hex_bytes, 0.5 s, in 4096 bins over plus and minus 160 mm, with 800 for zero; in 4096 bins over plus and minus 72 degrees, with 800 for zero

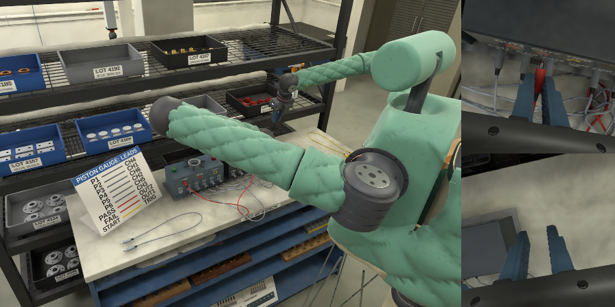R 243 746 1459, -14 97 22, 85 1 52, 23. L 107 871 1233, -22 90 37, 86 0 51, 11. Camera 957, 2 55 84, 100 -3 0

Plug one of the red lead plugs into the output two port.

8047F98038008007FFCB88227EE8048008007FFFFF
